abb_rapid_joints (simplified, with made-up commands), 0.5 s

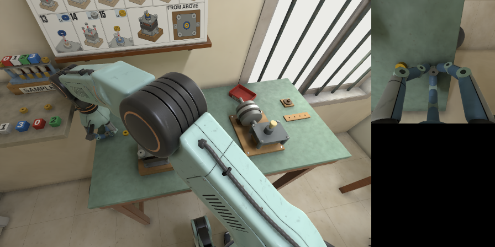R joints -42 45 60 -8 67 -15, 463 422 14, 0 0 -100, 51 86 0, 17, tips 0 -16 146, 15 9 146, -15 8 146. Torso joints 150. Base. Camera 54 196 571, 57 -12 -81, -20 -98 0
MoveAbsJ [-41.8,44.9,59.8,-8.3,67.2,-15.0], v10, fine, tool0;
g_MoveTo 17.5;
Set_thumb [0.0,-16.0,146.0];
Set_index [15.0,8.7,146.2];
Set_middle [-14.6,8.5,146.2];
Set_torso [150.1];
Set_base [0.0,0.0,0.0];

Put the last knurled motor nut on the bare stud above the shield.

MoveAbsJ [-42.0,43.8,58.3,-8.2,69.9,-15.1], v50, fine, tool0;
g_MoveTo 2.5;
Set_thumb [0.0,-14.7,145.4];
Set_index [12.1,7.0,144.9];
Set_middle [-12.6,7.3,145.3];
